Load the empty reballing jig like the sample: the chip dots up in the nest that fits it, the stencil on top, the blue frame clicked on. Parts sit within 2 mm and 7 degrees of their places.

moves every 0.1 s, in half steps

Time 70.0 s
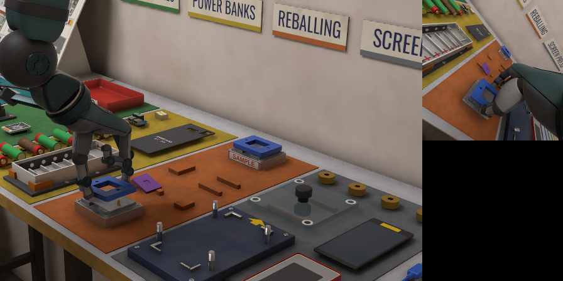C521 R465607492508599493573499569034t515511624i515576625m506545563e455467481

hold
hold
R502508499
R502518499
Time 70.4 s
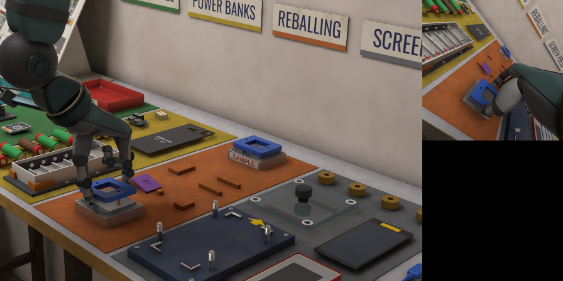C521 R465608492508599493573499569035t515511624i515576625m506545562e455468481

R500516500
R500510500
R500504500
hold
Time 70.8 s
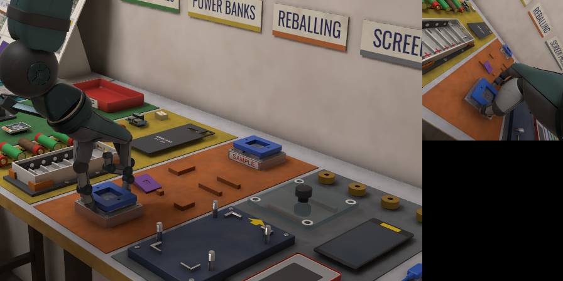C521 R465610492508599493573499569035t515511624i515576625m506545562e456471482

hold
R499502498t503534492i504468490m500499501
R496506497t505549483i507454480
R496510497t505550483i507453479m500500501
R496512497t505550482i507451478
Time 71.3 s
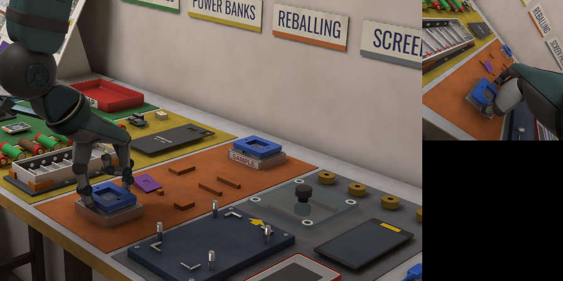C521 R465610491508599493573499569033t515514624i515577625m506545563e456471482

R499516498i508451478
R499518498m500500499
R500520500
R500522500
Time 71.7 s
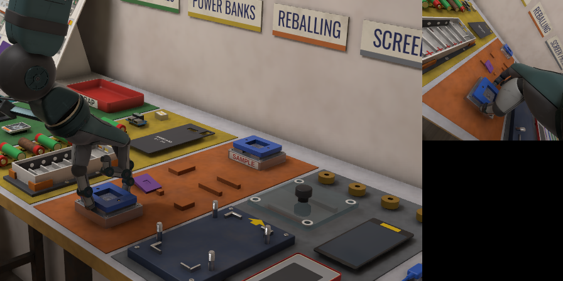C521 R465611491508599493573499569032t515514624i514578625m506545563e456472482

hold
hold
R500510500
R500502500
R500498500
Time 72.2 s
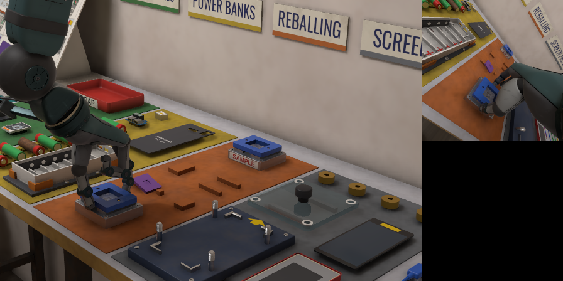C521 R465611491508599493573499569032t515515624i514578625m506545562e456472482

R500496500
R500496500
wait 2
R500498500t502526495i504472494
R500500500t500501500i500499500
Rt500498500i500502500
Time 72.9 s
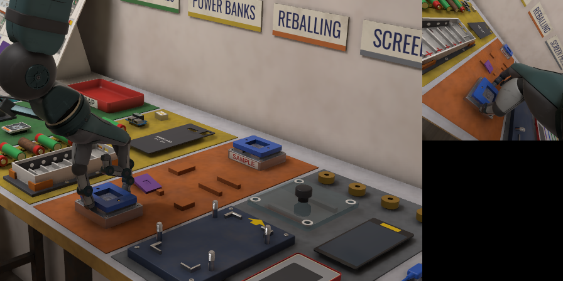C521 R465611491508599493573499569034t515513624i515578625m506545562e456471482

Rt500497500i499504500
Rt500490499i500510500m500499503
Rt501482499i501519500m500499507
Rt501488500i501512500m500499508
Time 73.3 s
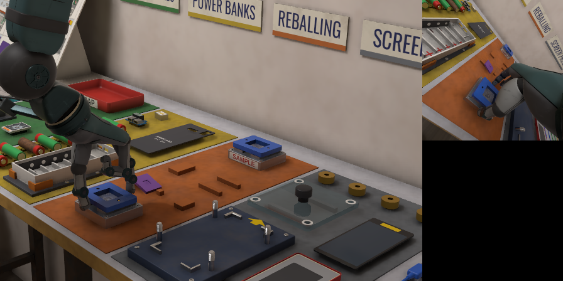C521 R465611491508599493573499569050t515502624i514591625m506544566e456471482

R500498500t501496500i501503500m500500506
R500492500t500502500m500500505
R499486498
R500480500
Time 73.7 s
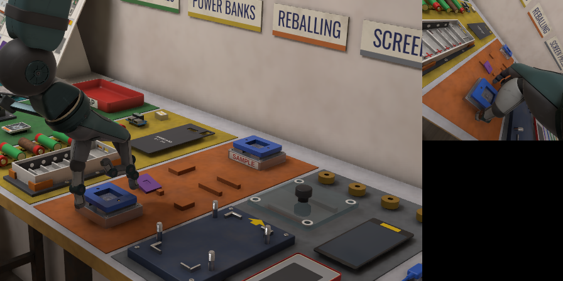C521 R465609491508599493573499569055t515499624i515594625m506543573e455470482

R502472499t500501500
R502456499506502495500
R502444499512504488500
R500448500518504483500
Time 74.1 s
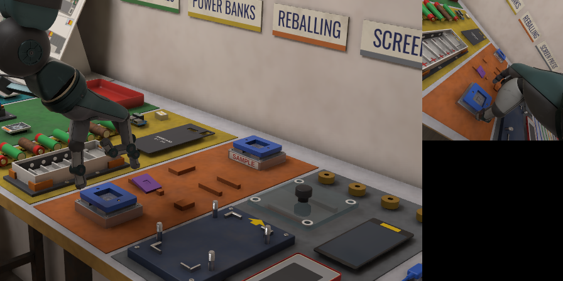C521 R465600491512599497574493567054t515499624i515594625m506544574e453462480

R503458501521506479500m500500501
R504468503523506478500
R503474501525506477500
R503478501524506476500
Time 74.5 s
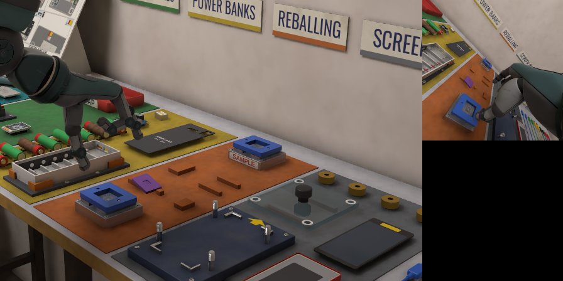C521 R466592492528595513574470561054t515500624i515594625m506544575e455465480

R504480500524504476500
R504482500525504477500
R504486503525504477500
R504488503525504477500
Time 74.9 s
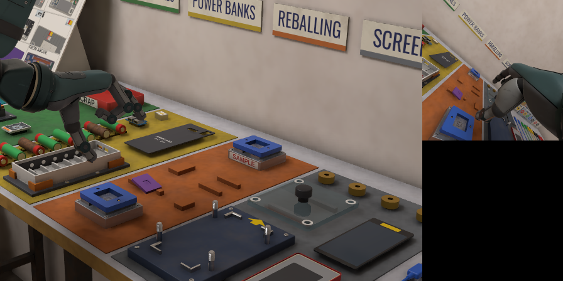C521 R468587493544585528568448551054t515500624i515594625m506544575e457476482

R503490501523502478500
R502494499516502486500
hold
hold
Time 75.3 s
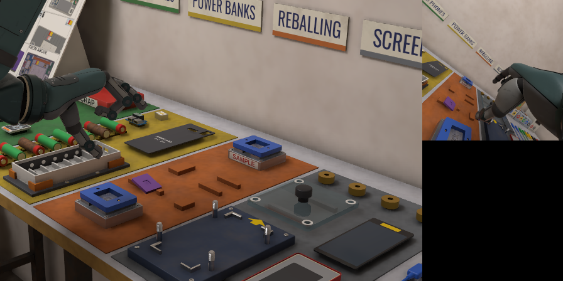C521 R469585494553577537563436543054t515500624i515594625m506544575e459484482

hold
hold
hold
hold
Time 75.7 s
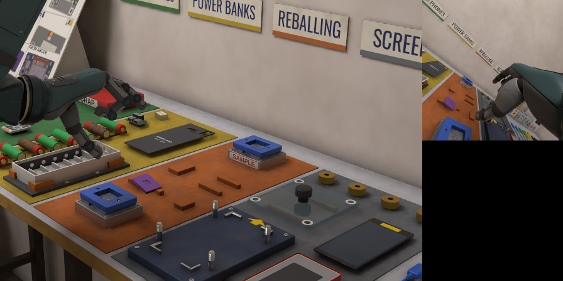C521 R469585494553577537563436543054t515500624i515594625m506544575e459484482

hold
hold
hold
hold
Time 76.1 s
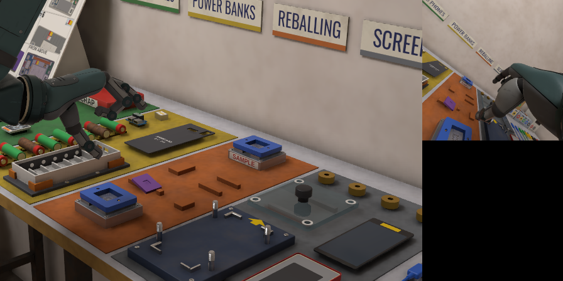C521 R469585494553577537563436543054t515500624i515594625m506544575e459484482

done
